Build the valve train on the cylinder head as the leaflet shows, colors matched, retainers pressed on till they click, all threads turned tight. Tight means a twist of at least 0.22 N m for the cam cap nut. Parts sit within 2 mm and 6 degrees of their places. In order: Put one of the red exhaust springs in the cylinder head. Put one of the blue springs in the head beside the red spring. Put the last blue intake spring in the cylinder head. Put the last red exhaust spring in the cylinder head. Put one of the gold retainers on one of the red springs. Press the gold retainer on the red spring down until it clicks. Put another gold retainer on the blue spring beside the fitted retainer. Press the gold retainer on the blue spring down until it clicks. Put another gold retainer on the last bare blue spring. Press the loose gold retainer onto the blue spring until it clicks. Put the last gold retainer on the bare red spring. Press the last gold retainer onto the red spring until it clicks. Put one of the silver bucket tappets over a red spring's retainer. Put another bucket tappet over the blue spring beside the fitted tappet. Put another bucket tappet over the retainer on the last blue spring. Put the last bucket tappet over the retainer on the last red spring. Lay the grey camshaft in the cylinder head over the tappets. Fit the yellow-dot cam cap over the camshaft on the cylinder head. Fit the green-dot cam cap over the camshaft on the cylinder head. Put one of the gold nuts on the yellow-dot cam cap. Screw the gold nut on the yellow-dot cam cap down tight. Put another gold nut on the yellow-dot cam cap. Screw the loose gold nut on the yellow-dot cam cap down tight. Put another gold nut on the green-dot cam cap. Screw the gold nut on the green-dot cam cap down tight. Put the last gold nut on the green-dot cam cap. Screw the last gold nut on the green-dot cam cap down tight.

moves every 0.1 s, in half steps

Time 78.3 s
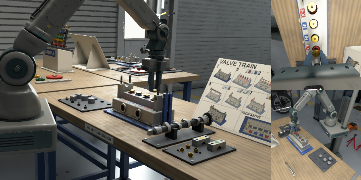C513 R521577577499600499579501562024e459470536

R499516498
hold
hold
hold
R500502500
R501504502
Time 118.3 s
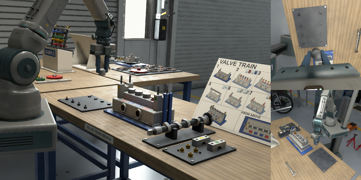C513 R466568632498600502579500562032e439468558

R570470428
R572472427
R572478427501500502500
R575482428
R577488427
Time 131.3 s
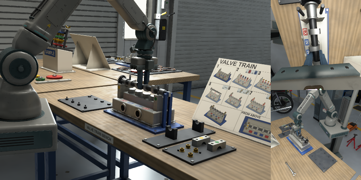C513 R509578591499600499579501561021e454470543

R499502498
R497498499
R497494499
hold
hold
R499498498502500499513
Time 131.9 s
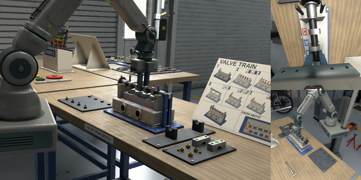C513 R509580591499600499579501561021e455470544

hold
hold
R498502501
R498500501
R500482500
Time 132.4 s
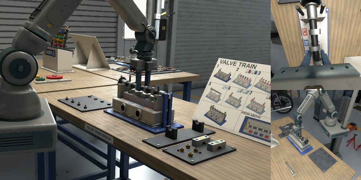C513 R509579591500600500579500561034e455470543

R499460498
R499448498
R501444494
R512448482
R525454465498500501540
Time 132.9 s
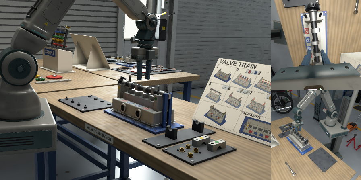C513 R510568591500600500579500561034e450466540

R540468441498500501540
R553480423500498500540
R558496413500498500518
R560510412500500500500
R561520413
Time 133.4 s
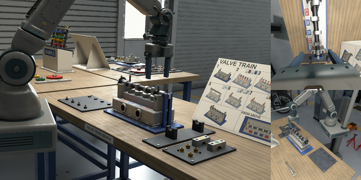C513 R524563569499600500579501562085e454466531

R561526413
R560532412
R559534414
R557538415
R557540415
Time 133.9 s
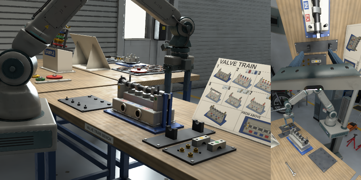C513 R540571546499600500579501562085e465472523

R558544417
R555548419
R551556424
R548560431501498497500
R539560446
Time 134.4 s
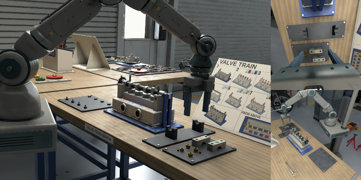C513 R554586524499600500578501562085e478485514

R526556462
R511546481
R506532494
R502516499e505508508
hold
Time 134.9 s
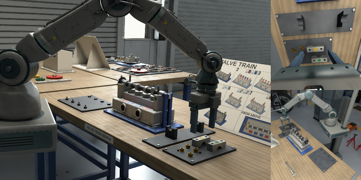C513 R558597519500600500578500563085e483492512

hold
hold
hold
R499500498
R499508498
R496524498
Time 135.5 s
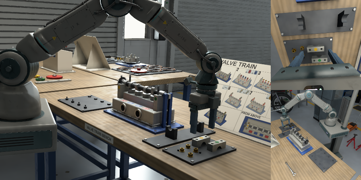C513 R558597519500600500578500563085e483492513

R496534500498502501500
R497534499
R500526500500500500500
R500520500
R500512500
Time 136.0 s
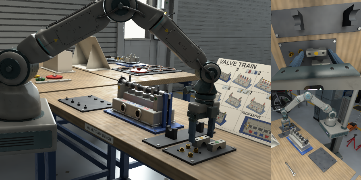C513 R557605519499600500578501562085e485496513

hold
hold
R500500500500500500460
R500500500500500500460
R500500500500500500460
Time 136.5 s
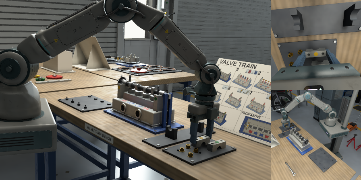C513 R557606519499600500578501562069e486496513

R500500500500500500490
R501500502500500500490
R501500502500500500490
hold
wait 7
R500480500
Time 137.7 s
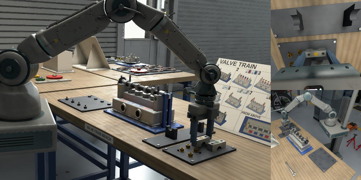C513 R557606519499600499578501562069e486496513

R499458503
R492440510
R484432520
R473424536
R464420552
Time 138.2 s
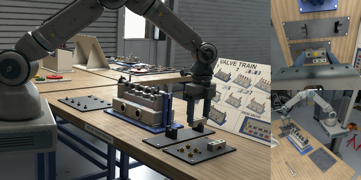C513 R553588525499600500578501562069e479486515

R456424564
R452430569
R448436571
R448440574
R446446578
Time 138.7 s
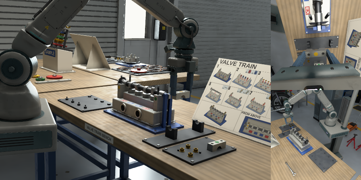C513 R540570544500600499578501562069e465473522

R442452580
R442456583
R442458583
R440462584
R441466586
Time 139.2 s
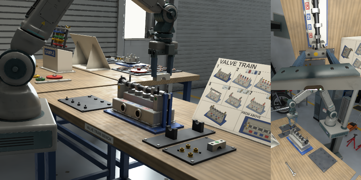C513 R524558567500600499578501562069e453465529

R441470586
R439474587
R438478588
R436482589
R439488589
